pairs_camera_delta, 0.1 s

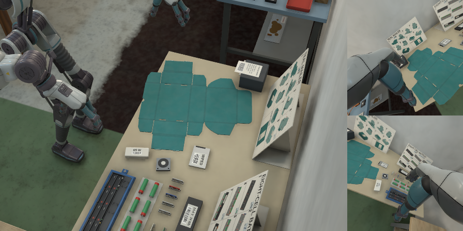R -329 2 1506, 3 61 79, 91 32 -28, 119, tips 21 -14 152, 30 130 154, 6 130 155. L -22 -418 1824, 3 62 79, -91 -32 28, 119, tips 22 14 152, 30 -130 154, 6 -130 154. Base. Camera 2352, -3 -61 -79

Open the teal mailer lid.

R: position x=-1 y=+4 z=-1 rotation rx=+0.2 ry=+0.0 rz=+0.0 index index_x=+0 index_y=+0 index_z=+0 middle middle_x=+0 middle_y=+0 middle_z=+0 | L: position x=-1 y=+2 z=-3 rotation rx=+0.2 ry=+0.1 rz=+0.0 | base forward=+4 left=-20 turn_left=+0.9
